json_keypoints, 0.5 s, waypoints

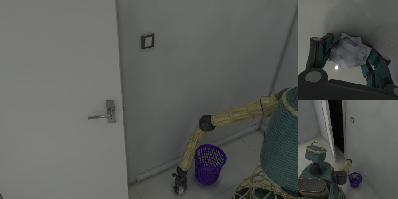R 628 -211 25, 0 -1 -100, -67 -74 1, 70. Camera 503 1138 1829, 23 -79 -57, -96 -28 0
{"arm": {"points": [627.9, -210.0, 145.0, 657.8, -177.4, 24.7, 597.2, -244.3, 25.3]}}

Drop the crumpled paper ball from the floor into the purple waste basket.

{"arm": {"points": [627.2, -210.2, 144.1, 649.0, -186.7, 24.0, 605.3, -235.0, 24.3]}}
